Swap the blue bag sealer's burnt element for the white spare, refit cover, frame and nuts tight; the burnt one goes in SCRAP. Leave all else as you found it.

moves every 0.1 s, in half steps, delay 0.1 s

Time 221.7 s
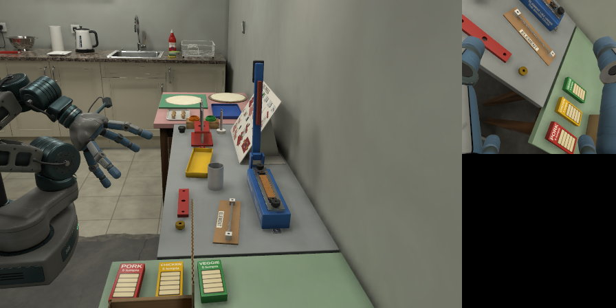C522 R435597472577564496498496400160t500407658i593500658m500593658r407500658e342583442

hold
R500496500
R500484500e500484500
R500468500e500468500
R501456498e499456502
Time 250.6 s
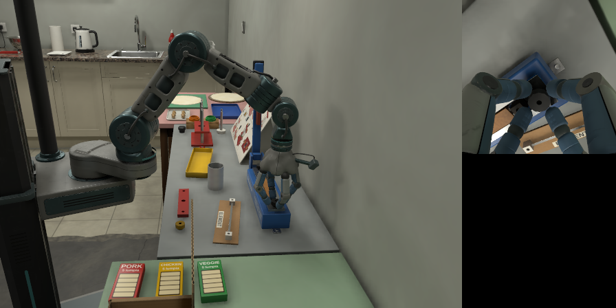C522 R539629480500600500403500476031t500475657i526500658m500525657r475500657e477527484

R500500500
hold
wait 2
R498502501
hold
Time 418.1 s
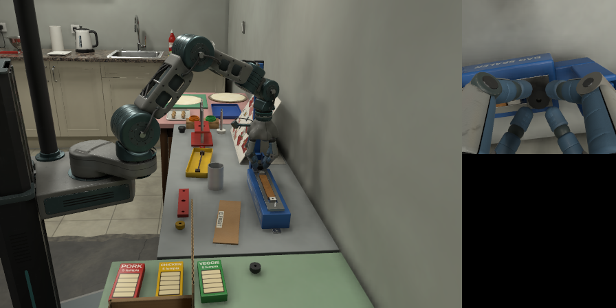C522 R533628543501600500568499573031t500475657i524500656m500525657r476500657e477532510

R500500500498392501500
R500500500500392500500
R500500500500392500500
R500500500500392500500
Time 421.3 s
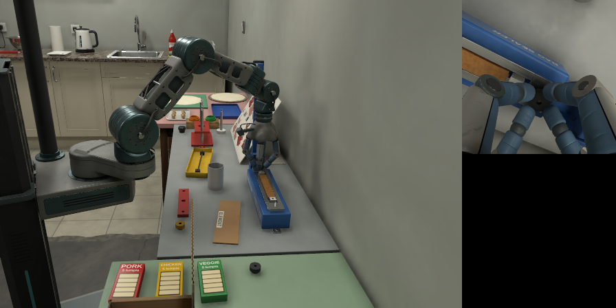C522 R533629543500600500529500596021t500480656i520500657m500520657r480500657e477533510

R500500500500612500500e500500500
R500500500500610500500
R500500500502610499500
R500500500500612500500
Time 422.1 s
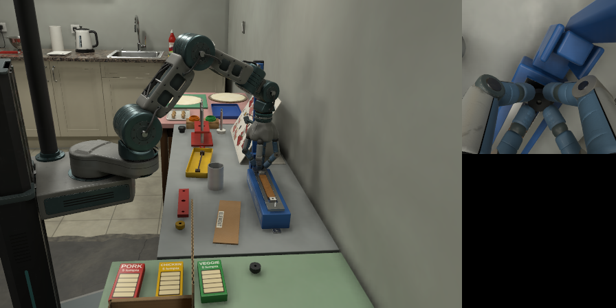C522 R533629543500600500597500476021t500480656i520500657m500520657r480500657e477531512

Rt500506497i487500493m500487494r513500493
hold
hold
Ri487500494r513500494
R500500500
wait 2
R500496500500494500500t500503499i493500497m500494497r506500497
R500494500500482500500t500501500i500500499m500501500r501500500
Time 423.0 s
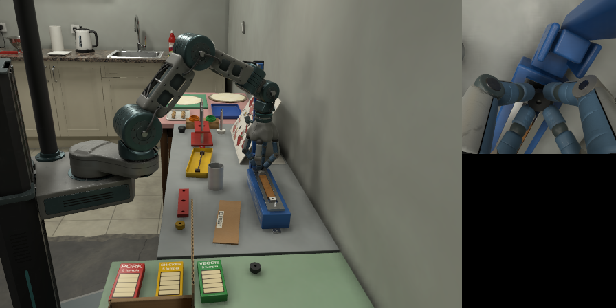C522 R533629543500600500597500474022t500480656i520500657m500520657r479500657e477531512

R500494500500458500500t500498500i502500500m500502500r498500500
R500494500500432500500t500498500i502500500m500502500r498500500
R500498500500410500500
R500502500500398500500i503500500m500502500r498500500e499512490
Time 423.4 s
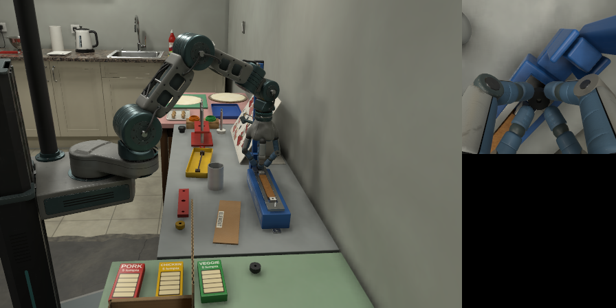C522 R533628543500600500600500504025t500478656i522500657m500523657r478500657e477531511

R500500500500392500500t500498500m500502500r498500500
R499498498500390500500m500502500
R500500500500390500500t500498500r498500500
R500502500500392500500t500499501
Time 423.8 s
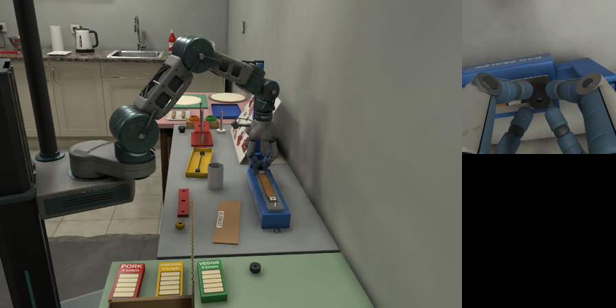C522 R533628543500600500568500574030t500476657i525500657m500525657r476500657e477532510

R500500500500392500500t500499501
R500500500500392500500
R501500502500392500500
R500500500500392500500
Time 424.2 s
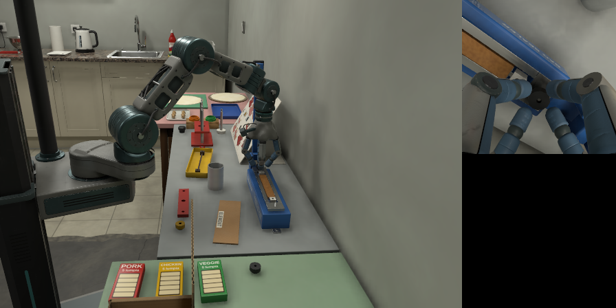C522 R533628543500600500493500600032t500475657i525500657m500525657r474500657e477533509

R500500500499392498500e496508495
R500500500499396498500
R499504498500424500500
R500510500500458500500
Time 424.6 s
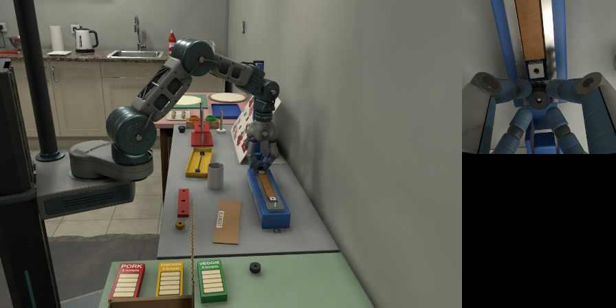C522 R533628543500600500424500565032t500474657i525500657m500525657r474500657e476534508

R500508500500482500500
hold
hold
R500500500500508500500t500505500i496500500m500496500r504500500
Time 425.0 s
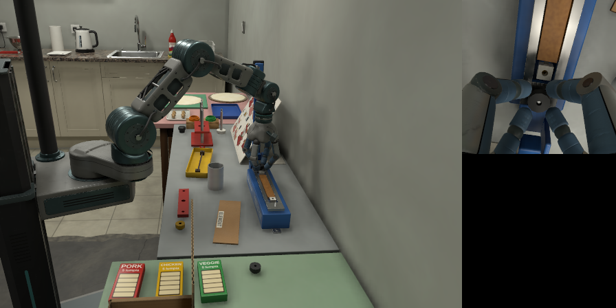C522 R533630543500600500413500549032t500474657i525500657m500525657r474500657e477535508

R500500500500518500500
R500500500500544500500t500505500i496500500m500496500
R500500500500568500500t500500499i496500500m500495500r504500500
R500500500500586500500i501500500m500501500r504500500
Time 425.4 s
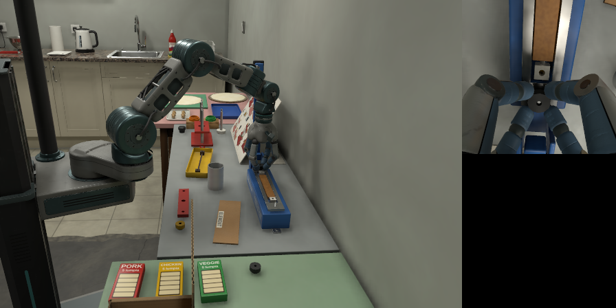C522 R533630543500600500422500562025t500478658i522500657m500522657r477500657e477534509

R500500500500594500500t500504498i496500498m500495498r504500498
R500500500500598500500t500510496i488500494m500488494r511500494e502502501
R500500500500598500500t500514494i480500490m500481490r517500490
R500498500500598500500i480500490m500481490r517500491
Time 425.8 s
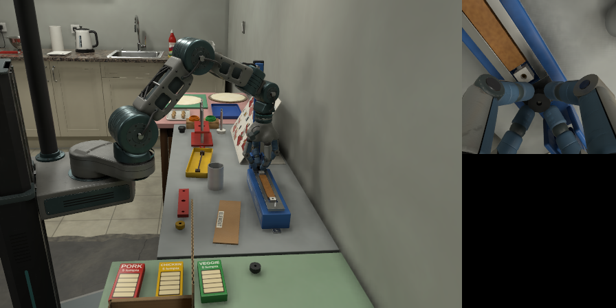C522 R533630543500600500478500598023t500479657i521500657m500521657r479500657e477534509

R500498500500598500500
R500498500500598500500
R500498500500598500500
R500498500500598500500
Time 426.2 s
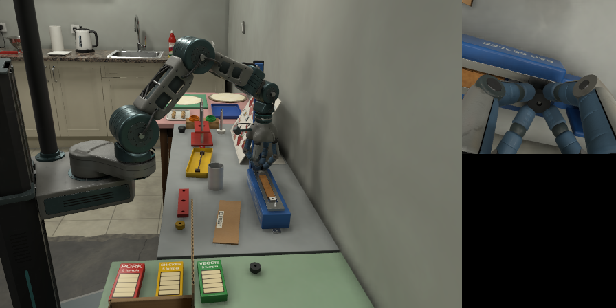C522 R533630543500600500548500587021t500480657i520500657m500521657r480500656e477533510

R500498500500596500500e500500500
R500498500500580500500
R500498500502564499500
R500498500502556499500
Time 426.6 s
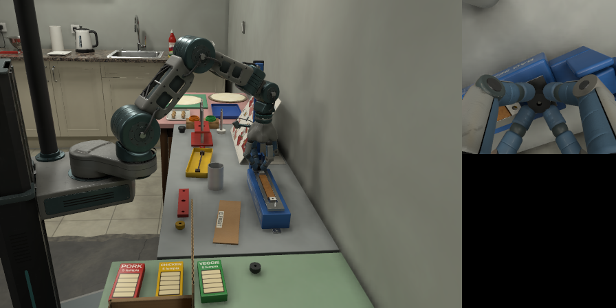C522 R533630543500600499592500538022t500480657i520500657m500521657r480500656e477532511

R500498500500552500500
R500498500500540500500
R500498500500528500500
R500500500500498500500
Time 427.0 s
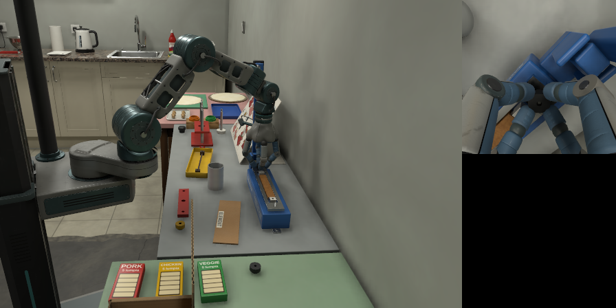C522 R533630543500600500600500504022t500480657i521500657m500521657r479500656e477532511

hold
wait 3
Rt500510496i484500492m501483492r515500493
Rt500504498i493500497m500493497r506500497
Rt500499500i501500500m500501500r499500500
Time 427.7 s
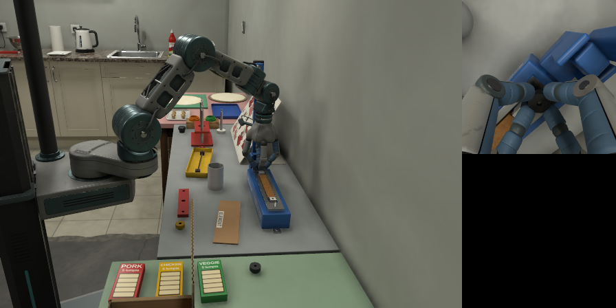C522 R533630543500600500600500506022t500480657i521500657m500521657r479500657e477532511

Rt500497500i503500500m500503500r497500500
Rt500496500i504500500m500504500r496500500
R500500500t500493500i507500500m500507500r493500500
hold
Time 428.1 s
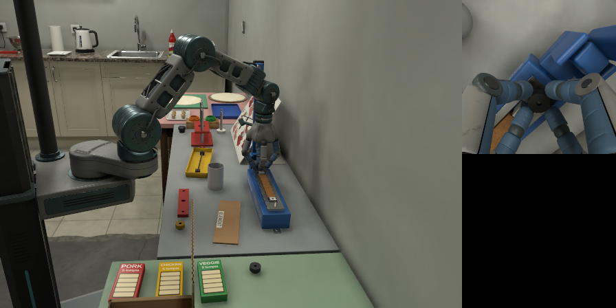C522 R533630543500600500600500505030t500476657i524500657m500525657r476500657e477532511

Rm500504500r494500501
Rr494500502
R499498498r493500502
R499496498
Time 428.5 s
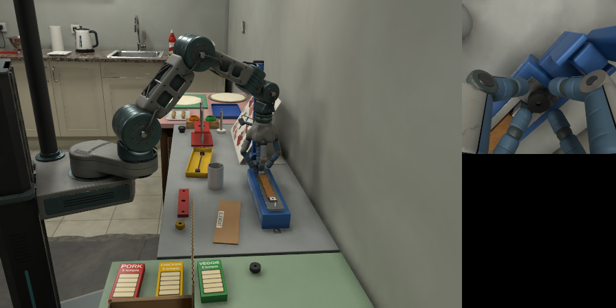C522 R533630543500600500600500505040t500471657i529500657m500530657r474500656e477532511

R499492498r492500502
R500486500
R499468496500498500500r501500500
R499452488500496500500r504500499
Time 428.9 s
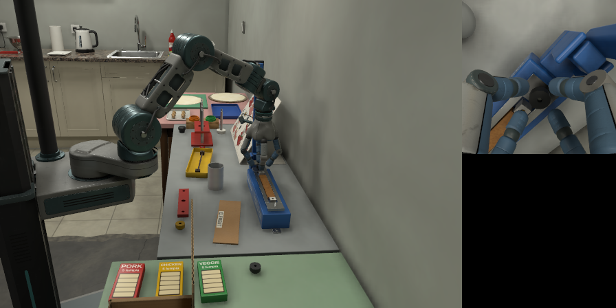C522 R533627543500600500600500505040t500471657i529500657m500530657r466500658e477531511

R495456452500484500500
R491474409500472500500
R489494380500464500500r501500500
R487508375500460500500
